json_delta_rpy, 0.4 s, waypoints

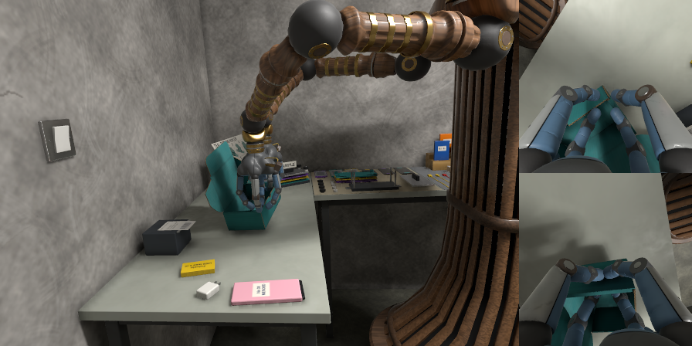R 674 -100 903, 0 2 -100, -33 94 2, 11, tips 0 -16 170, 15 -7 169, 0 14 170, -15 4 171. L 679 111 904, 0 0 -100, 1 100 0, 35, tips 0 28 179, 27 0 179, -1 -27 179, -28 0 179. Base. Camera 531 1135 1236, 13 -97 -21, -99 -12 -8

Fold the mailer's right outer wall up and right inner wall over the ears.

{"right": {"position": {"x": 1.8, "y": 0.8, "z": -2.0}, "rotation": {"roll": -0.9, "pitch": 0.2, "yaw": -19.9}, "grip": 0.00, "thumb": {"thumb_x": 0.0, "thumb_y": 7.4, "thumb_z": -2.7}, "index": {"index_x": -15.8, "index_y": 14.5, "index_z": -7.9}, "middle": {"middle_x": -1.0, "middle_y": -15.6, "middle_z": -9.2}, "ring": {"ring_x": 19.8, "ring_y": -8.4, "ring_z": -12.3}}, "left": {"position": {"x": -0.2, "y": 0.2, "z": -0.5}, "grip": 0.19, "thumb": {"thumb_x": 0.0, "thumb_y": 0.0, "thumb_z": 0.6}, "index": {"index_x": 0.4, "index_y": 0.0, "index_z": 0.2}, "middle": {"middle_x": 0.7, "middle_y": -0.3, "middle_z": 0.1}, "ring": {"ring_x": -0.4, "ring_y": 0.1, "ring_z": 0.2}}, "base": {"forward": 0.1, "left": 0.0, "turn_left": 0.0}}
